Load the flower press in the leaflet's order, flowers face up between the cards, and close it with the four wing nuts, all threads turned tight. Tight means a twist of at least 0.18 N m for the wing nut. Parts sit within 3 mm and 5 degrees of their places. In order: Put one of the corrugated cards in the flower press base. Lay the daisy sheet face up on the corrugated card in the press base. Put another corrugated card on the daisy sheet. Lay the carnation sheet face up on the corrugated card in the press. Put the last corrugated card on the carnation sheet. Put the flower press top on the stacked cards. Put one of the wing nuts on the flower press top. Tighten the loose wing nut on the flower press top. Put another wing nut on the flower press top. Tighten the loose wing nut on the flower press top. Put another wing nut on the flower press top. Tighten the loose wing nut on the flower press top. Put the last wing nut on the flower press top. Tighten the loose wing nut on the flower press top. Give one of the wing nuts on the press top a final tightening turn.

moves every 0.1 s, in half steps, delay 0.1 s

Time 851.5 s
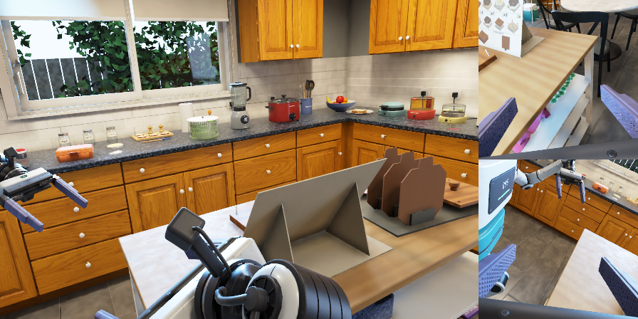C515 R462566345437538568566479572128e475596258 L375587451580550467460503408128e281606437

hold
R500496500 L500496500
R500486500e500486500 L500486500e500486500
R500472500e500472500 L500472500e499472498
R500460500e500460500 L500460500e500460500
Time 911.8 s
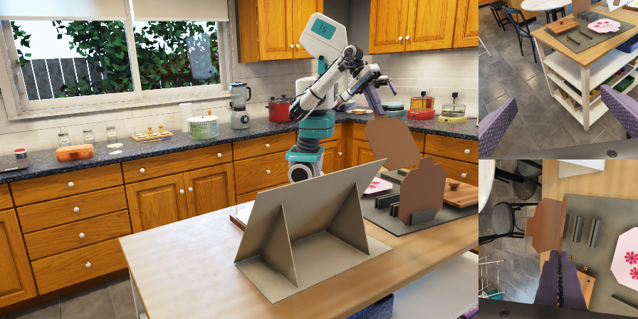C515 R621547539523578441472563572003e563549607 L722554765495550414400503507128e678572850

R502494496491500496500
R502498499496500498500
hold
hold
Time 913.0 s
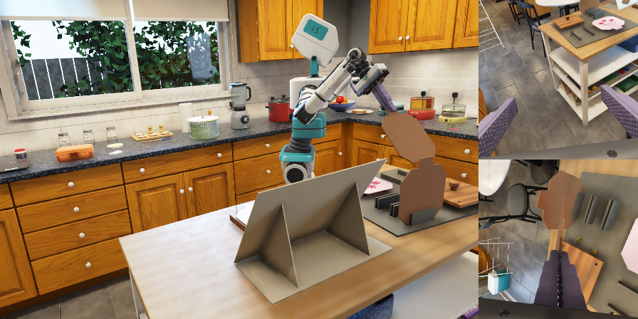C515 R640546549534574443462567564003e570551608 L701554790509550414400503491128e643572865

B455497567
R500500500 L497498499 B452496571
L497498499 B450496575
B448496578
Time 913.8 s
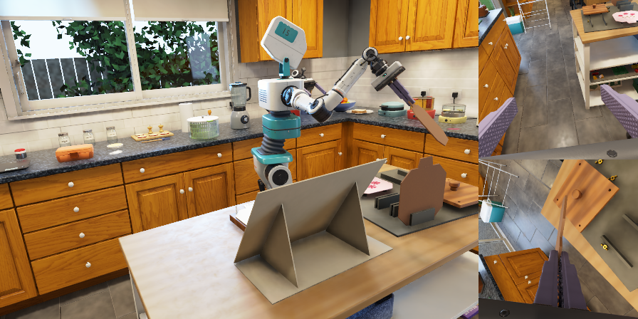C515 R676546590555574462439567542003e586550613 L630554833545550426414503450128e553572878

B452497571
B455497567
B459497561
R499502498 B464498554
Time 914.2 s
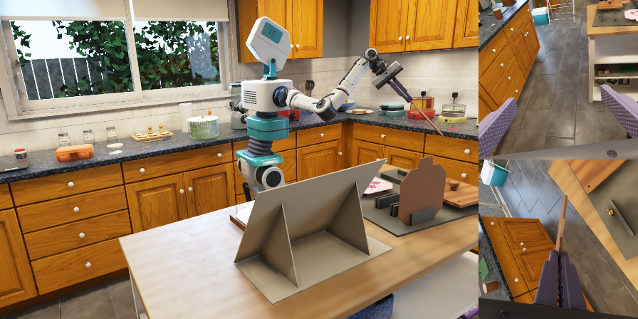C515 R687546617562574476431567527003e595550619 L585554843561550439428503431128e493573866

R499500498 B470499545
B475499537
R502500499 L504502500 B481499528
B488500519
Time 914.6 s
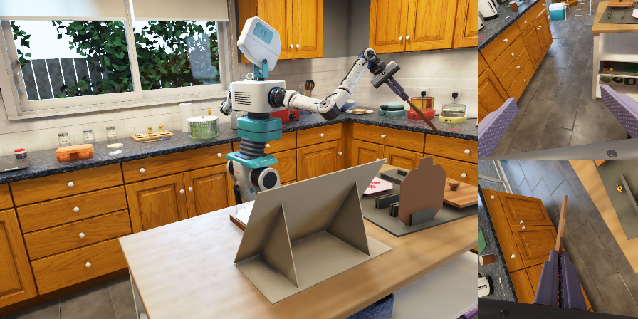C515 R689546630565574483428567519003e598551622 L563554844567550446436503423128e472573858

B494500509
R500502500 B498500499
L502500499 B498500490
B496500481
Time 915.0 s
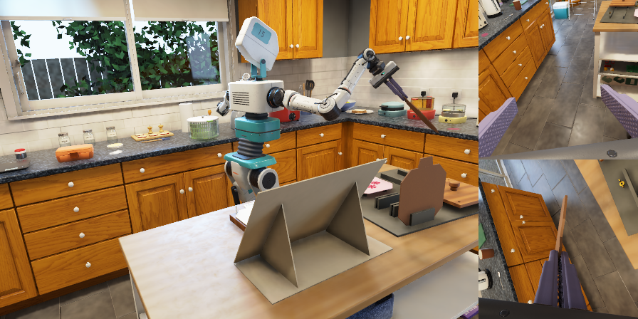C515 R689546631565574484428567518003e599551623 L560554843568550447437503422128e465572855

R500498500 B494500472
R499498498 L502500499 B492501464
B489501456
R498500497 B488501449
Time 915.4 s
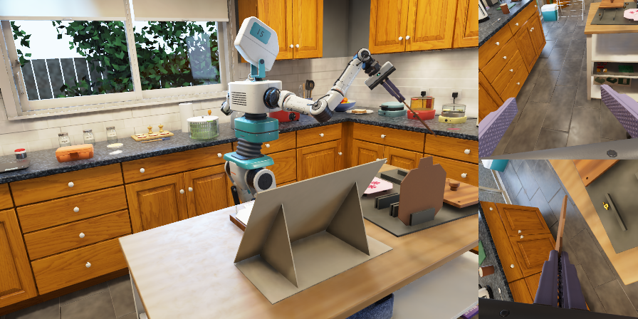C515 R676546614563574478430567525003e588551615 L568554837563550441430503429128e473572857

B487500442
B486500436
L502500499 B484501431
R497500499500502500500 B483502427
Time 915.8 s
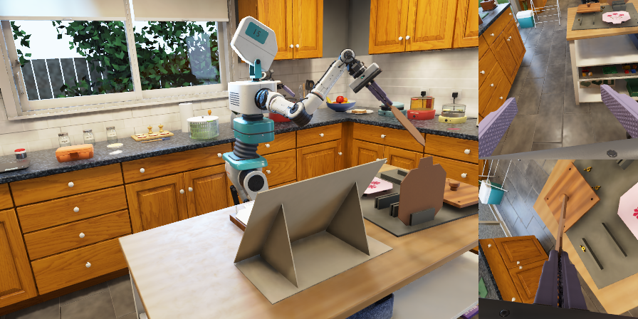C515 R642546578557574466437567539003e552551597 L583554819549550429416503445128e496572859

R497498499 B483501424
B482501421
B482501419
B482502419
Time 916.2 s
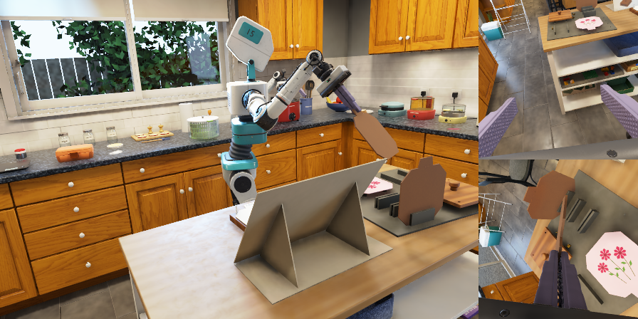C515 R600546551548574454446567552003e523551590 L594554799533550420407503464128e514572857

R498498501498500501500 B482502420
B482501422
B483501425
B484501428
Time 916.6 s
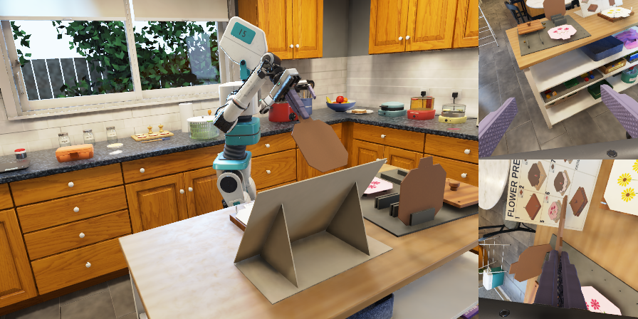C515 R540546530534574442462567564003e471551589 L601554770510550414401503490128e544572847

R501500502 B485501433
B486501438
B488501444
R502500499 B489500451
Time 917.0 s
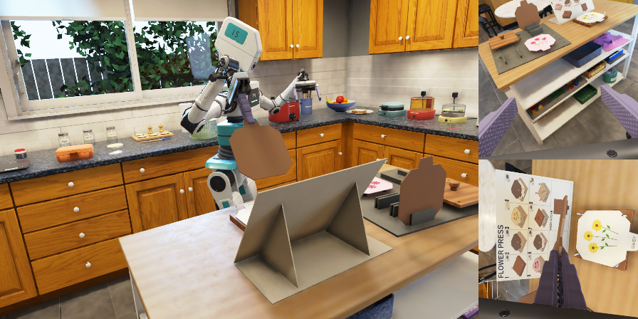C515 R496546526522574437475567570003e439551597 L602554750493550414401503510128e560572835

R503500501 L501500502 B491500459
R503500501 B493500467
B494500475
B496500484
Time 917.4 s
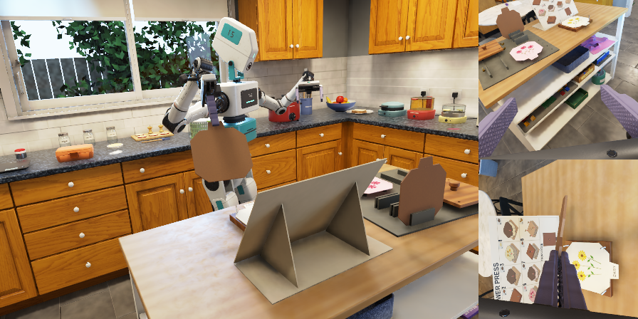C515 R472546527515574435483567572003e422551603 L601554738484550415402503520128e568572828

R503500501 L499500503 B498500493
R504500500
hold
hold
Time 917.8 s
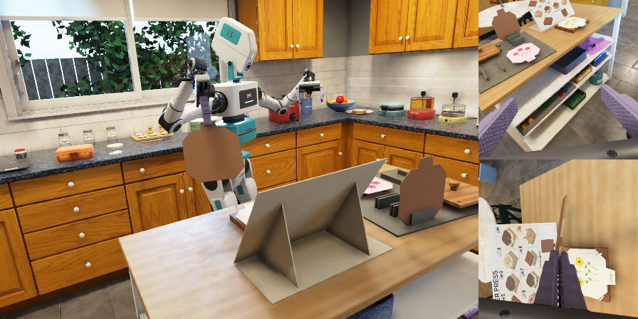C515 R469546527514574435483567572003e420551604 L600554737483550415402503521128e568572827

hold
R509512499497498499500
R522528498493496497500
R540554496488492496500
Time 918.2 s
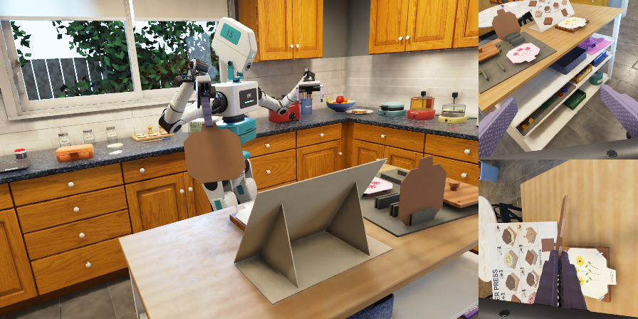C515 R471549527516573433483569571003e420554605 L600554737483550415402503521128e568572827

R554574497484486493500
R564586498480484491500
R571590501478484490500
R573592504478482490500
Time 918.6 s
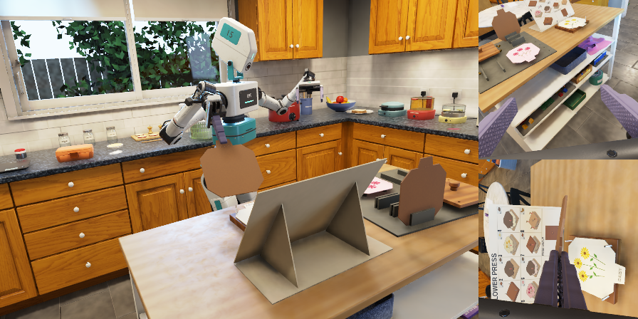C515 R485567526527561426480579558003e417570611 L600554737483550415402503521128e568572827

R572590507478482490500
R569584509478482490500e490556544
R564576512480484491500
R547558511486488492500
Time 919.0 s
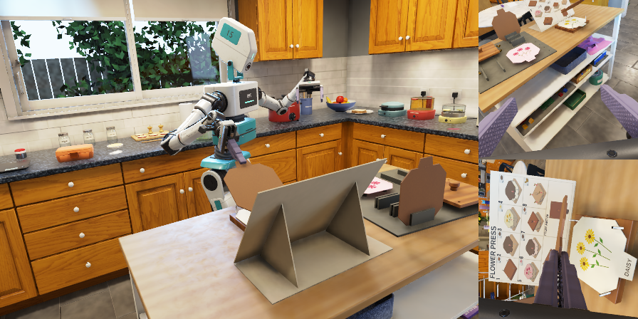C515 R500586528540547421479589542003e416582621 L600554737483550415402503521128e568572827

R530536507491492496500
R514516503
hold
hold
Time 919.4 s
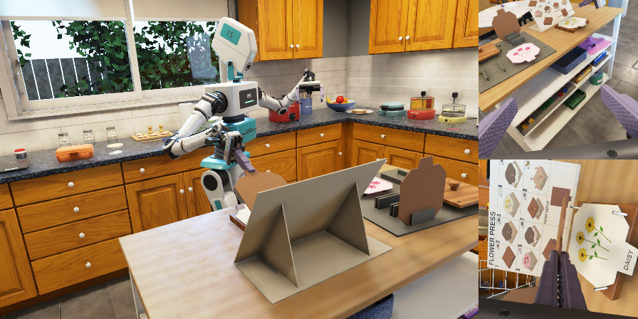C515 R504590529544542421479591537003e416586623 L600554737483550415402503521128e568572827

hold
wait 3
R502500499
hold
hold
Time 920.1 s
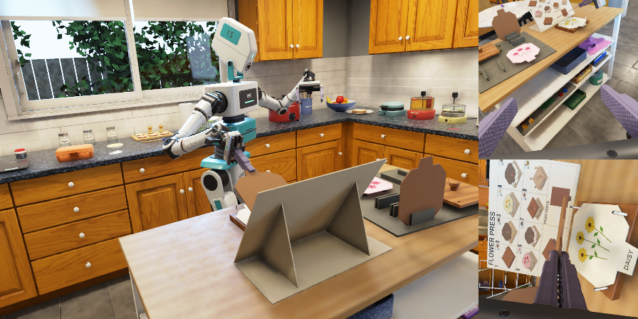C515 R504590529543543421479590537003e416585623 L600554737483550415402503521128e568572827

hold
R500508500499500498507
R500520500
R500536500
R500546500
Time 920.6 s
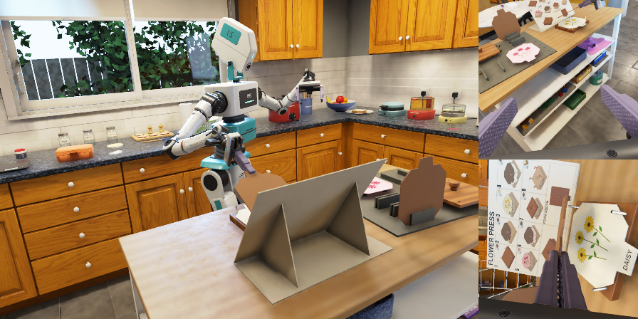C515 R504592529544542421480591537003e416587624 L600554737483550415402503521128e568572827

R498548501
R499546503
R495548508
R493552511
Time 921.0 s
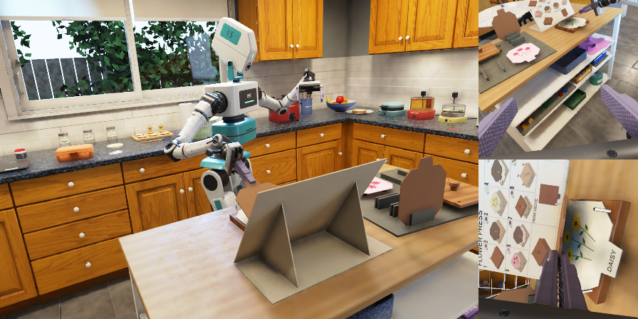C515 R504602529544542420480591537003e417591627 L600554737483550415402503521128e568572827

R493554511
R495552510504500502507
R497546507
R498540504504500502507
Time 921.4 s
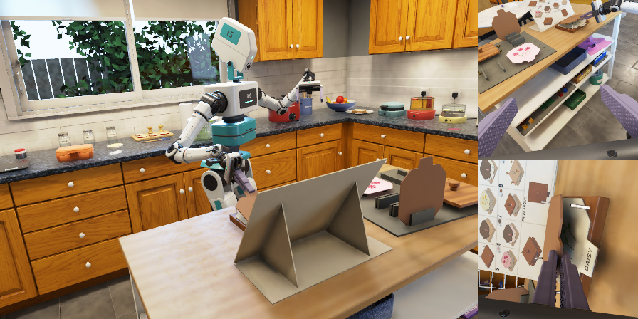C515 R503612531544540420481592535006e417596634 L600554737483550415402503521128e568572827

R498530501
R498522501506500501510
R500508500504500502507
R500500500
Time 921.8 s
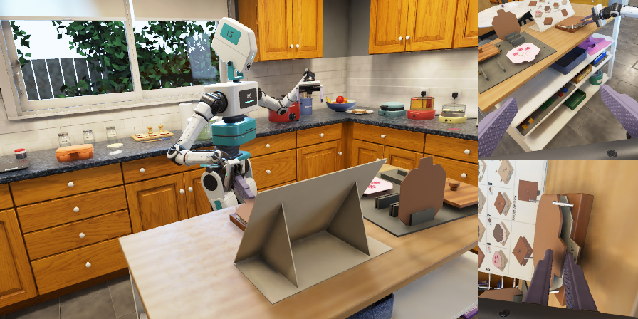C515 R503619532544541420481591536017e417597636 L600554737483550415402503521128e568572827

hold
hold
hold
hold
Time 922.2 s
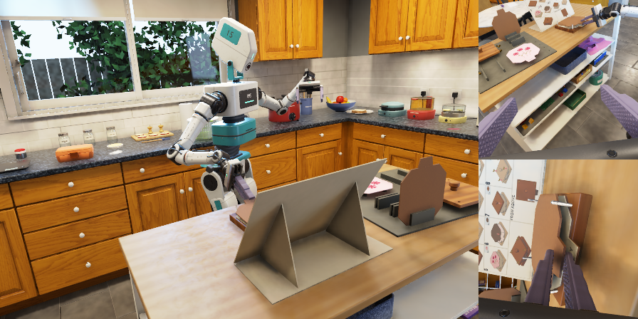C515 R503619532544542420480591537015e417597636 L600554737483550415402503521128e568572827

R496498505
R492498514
R485494528
R479486541
R475470555
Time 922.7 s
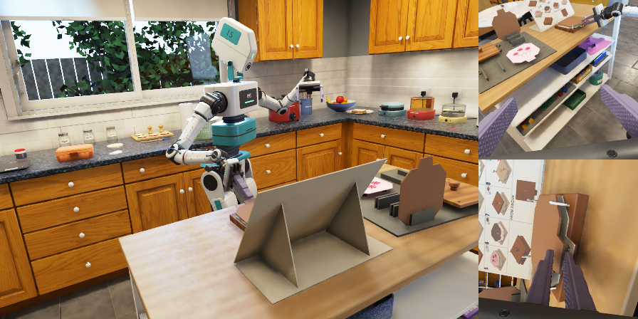C515 R501618535544542421480591537015e415597638 L600554737483550415402503521128e568572827

R483456564500500500503
R515446562
R546442556500502500500e529522494
R577442551500504500500
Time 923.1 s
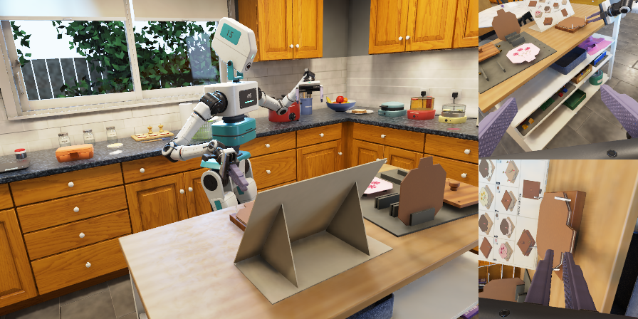C515 R499610549544542421480591537015e410596645 L600554737483550415402503521128e568572827

R593448551500504500500
R603460552500504500500
R606470554
R607480556502502499500e620530473
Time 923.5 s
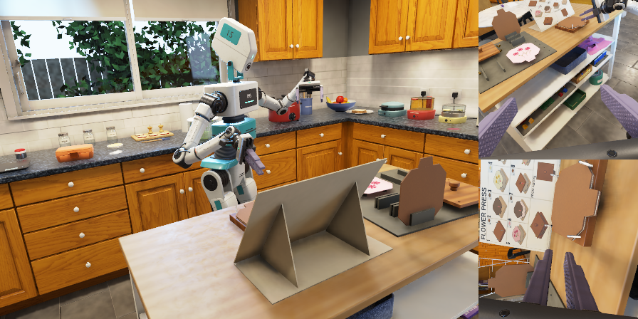C515 R518599560541542419481591537018e426603636 L600554737483550415402503521128e568572827

R607488556502504499500e627530492
R609494557500504500500
R609498557
R609504557500502500500
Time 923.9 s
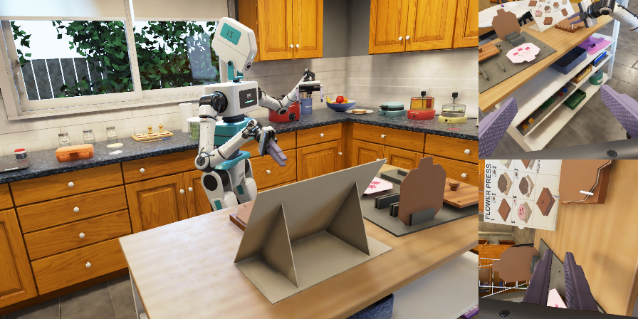C515 R545595574538542418482591538018e460610633 L600554737483550415402503521128e568572827

R609510557
R609516557500502500500
R606520557500502500500
R605526555501502497500
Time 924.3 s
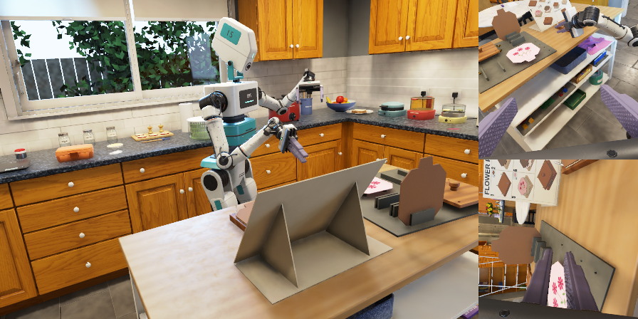C515 R566597584536542417483591539018e478610639 L600554737483550415402503521128e568572827

R604534553501502497500
R601544553500502500500
R596552553500502500500
R589560549
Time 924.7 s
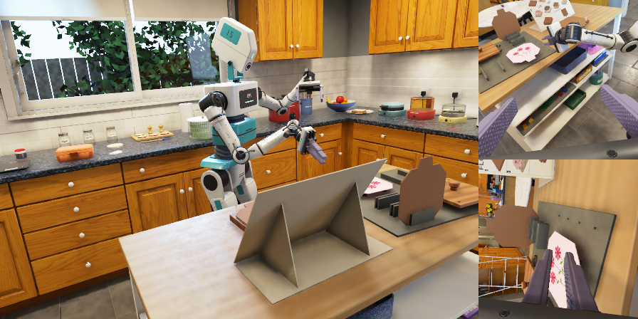C515 R591606598533542415484591539018e501604651 L600554737483550415402503521128e568572827

R577564541502500499500
R557552531
R535534518
R515520509503500501500
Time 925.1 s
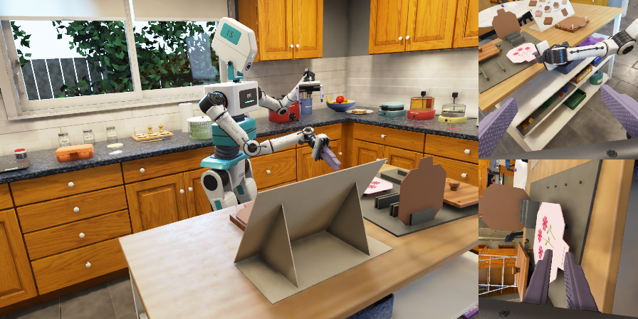C515 R606617606532541415485591538018e511598657 L600554737483550415402503521128e568572827

hold
hold
R499502498
hold
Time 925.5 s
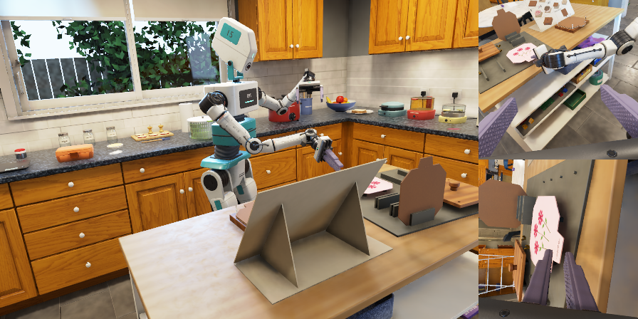C515 R608618606532542415485591539018e511598658 L600554737483550415402503521128e568572827

hold
R503504493
R505508485
R511514472
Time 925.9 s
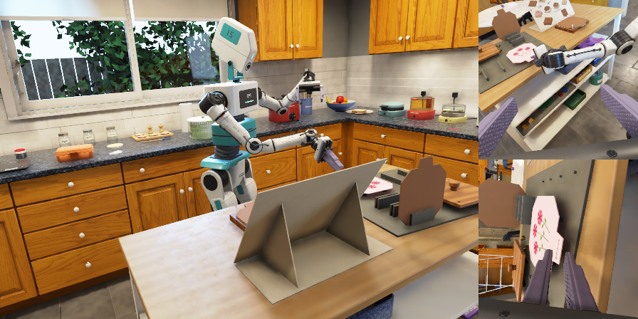C515 R608619605532542415485591539018e512597658 L600554737483550415402503521128e568572827

R516520464502498499500
R516520462
R512518467
R508510479
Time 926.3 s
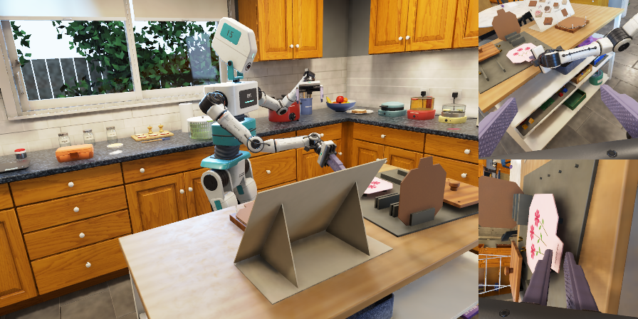C515 R611623597533542416485591540018e514594654 L600554737483550415402503521128e568572827

R505506490
hold
hold
R500500500500500500482
hold
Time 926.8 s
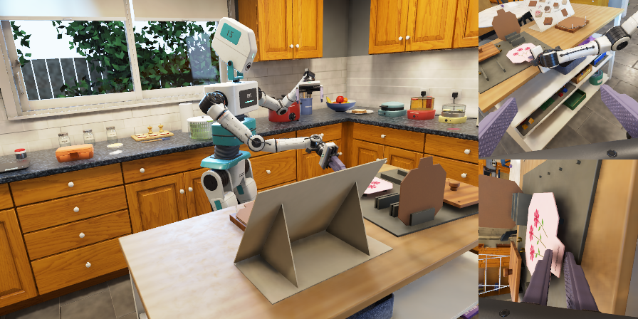C515 R612624595533543416485591540018e515593654 L600554737483550415402503521128e568572827

hold
hold
hold
hold
hold
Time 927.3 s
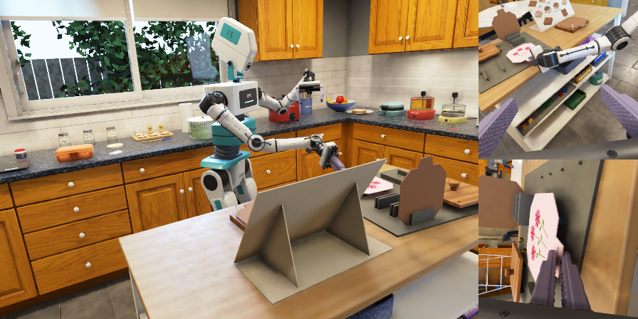C515 R612623595533541415486591539008e515593654 L600554737483550415402503521128e568572827

R498508501
hold
hold
R498496501
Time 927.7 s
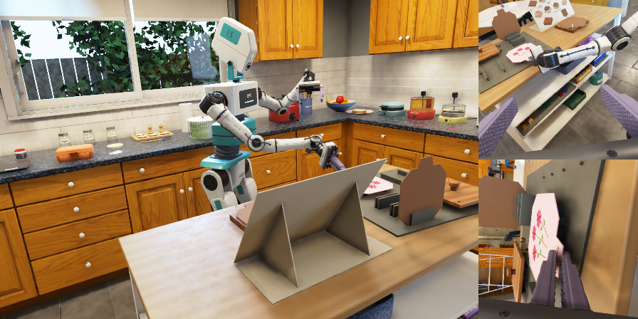C515 R612623595533540415486592538007e515593654 L600554737483550415402503521128e568572827

R498478501
R498452504
R497430507
R496414509
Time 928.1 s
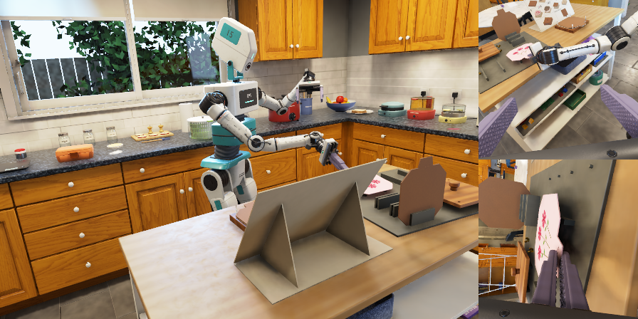C515 R612614596533540415486591538004e515593653 L600554737483550415402503521128e568572827

R491408508
R476412499
R458418481
R434438461501498502500
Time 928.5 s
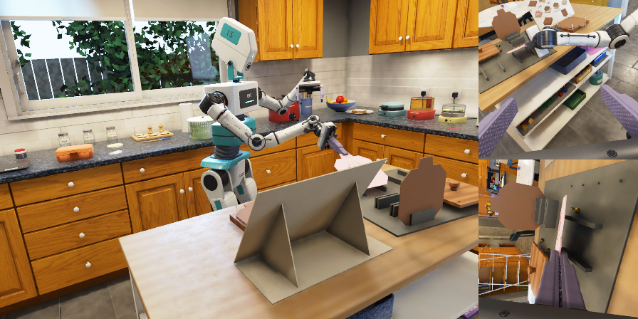C515 R608595596533542416485591540001e514592650 L600554737483550415402503521128e568572827

R414458445500496500500
R403472435
R400478433498498501500
R400484433498498501500
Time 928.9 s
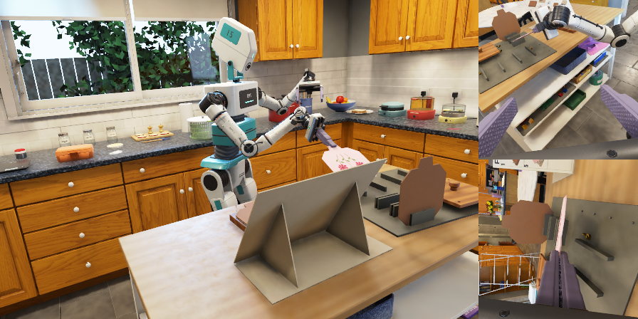C515 R589586584536543417484590540001e501600640 L600554737483550415402503521128e568572827

R400488433500498500500
R400490433500498500500e417516453
R400492433498498501500e413512455
R399496431498498501500
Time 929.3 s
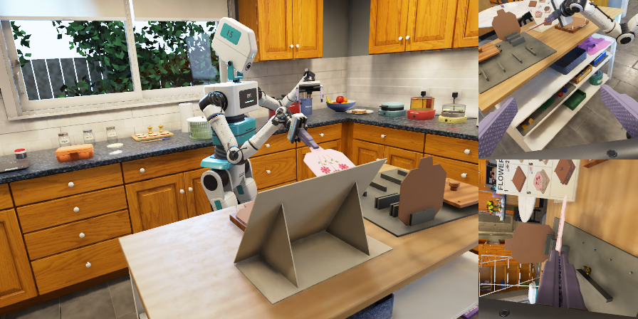C515 R569584572538543418483590539001e487603633 L600554737483550415402503521128e568572827

R398498434500498500500
R398498434500498500500
R400502433500498500500
R400506433500498500500
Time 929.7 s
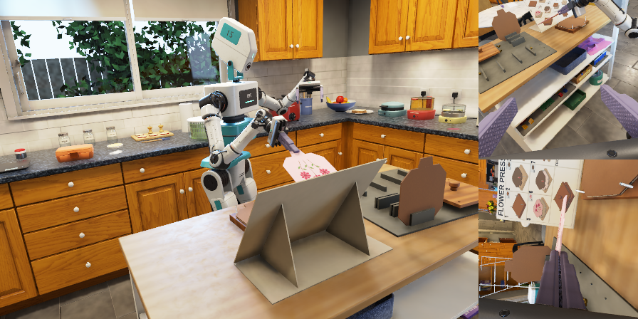C515 R547583557540543419481590539001e466605626 L600554737483550415402503521128e568572827

R398508434498498501500e407496501
R399512436e413496512
R402518436500498500500e420494514
R404522437500498500500e429494518
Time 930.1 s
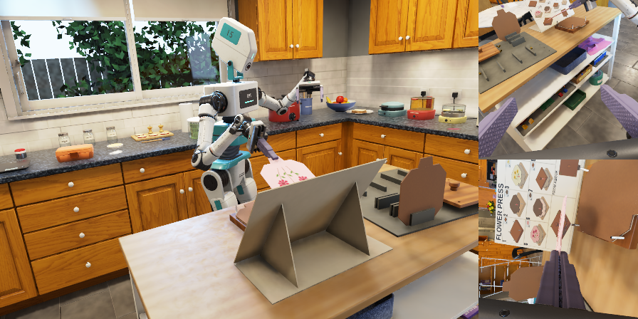C515 R525585543542543420480590538001e445603625 L600554737483550415402503521128e568572827

R412524442e441494518
R434518458498500501500e459494514
R459512476e476496510
R481506488e490498506
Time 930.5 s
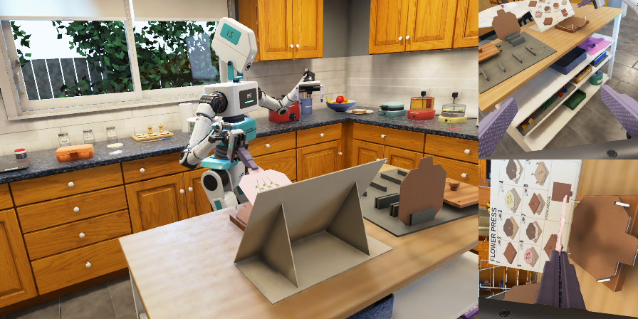C515 R506589531544543421480590537001e432602629 L600554737483550415402503521128e568572827

Re498500501
R500500500500500500500
hold
R500500500
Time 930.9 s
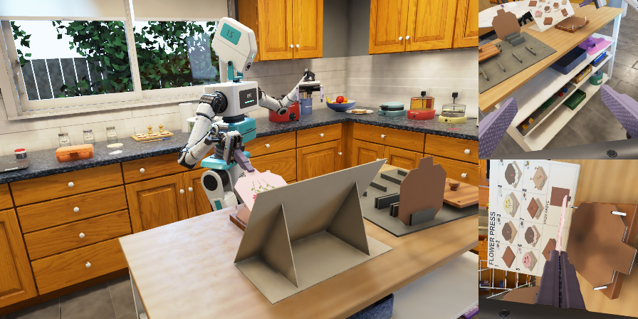C515 R504590530544543421479590537001e431601629 L600554737483550415402503521128e568572827

hold
hold
hold
R501502502
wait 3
